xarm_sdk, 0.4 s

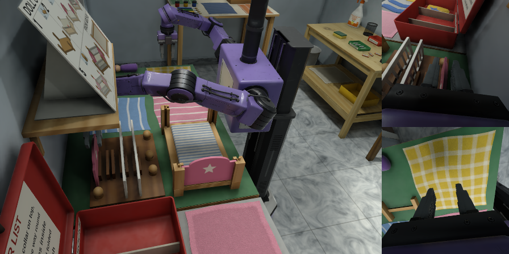R 350 -370 122, 0 0 -100, -100 -9 0, 43. L 631 308 146, -10 91 -41, 99 11 0, 26. Base. Camera 442 1027 793, -13 -76 -63, -99 13 5
right.set_servo_cartesian([350.0, -370.1, 121.7, 179.9, -0.1, -85.1])
right.set_gripper_position(393)
left.set_servo_cartesian([631.0, 308.0, 146.1, 180.0, -65.9, 96.4])
left.set_gripper_position(239)
base.move(0.0, 0.0, 0.0)

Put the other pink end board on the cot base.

right.set_servo_cartesian([349.9, -370.1, 121.7, 179.9, -0.1, -85.1])
left.set_servo_cartesian([635.3, 307.8, 144.7, 179.7, -65.9, 96.5])
base.move(-0.2, 0.0, 0.0)
